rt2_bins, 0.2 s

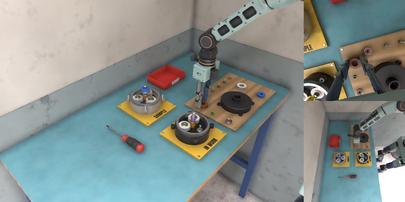R 571 -80 897, 0 0 -100, 0 -100 0, 40. Base. Camera 83 720 1583, 56 -57 -60, -72 -70 -1

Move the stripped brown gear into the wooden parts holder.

0 128 128 126 128 128 128 155 128 128 128
